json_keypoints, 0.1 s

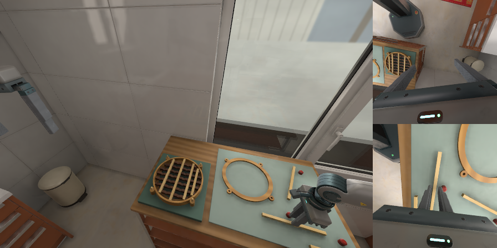R 339 -489 58, 0 0 -100, 93 -37 0, 21. L 473 424 500, 0 0 -100, 0 100 0, 128. Base. Camera 139 -7 741, 81 -6 -59, -7 -100 0
{"right": {"points": [338.9, -489.8, 178.4, 320.1, -481.9, 58.4, 358.2, -497.1, 58.5]}, "left": {"points": [473.2, 423.8, 620.4, 473.0, 497.9, 500.5, 473.1, 349.9, 500.4]}, "base": [0.0, 0.0, 0.000]}

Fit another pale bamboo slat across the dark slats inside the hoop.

{"right": {"points": [335.6, -496.8, 168.4, 316.6, -489.9, 48.4, 354.8, -504.7, 48.5]}, "left": {"points": [474.7, 424.1, 619.7, 474.5, 498.2, 499.8, 474.6, 350.2, 499.6]}, "base": [-0.2, -0.2, 0.000]}
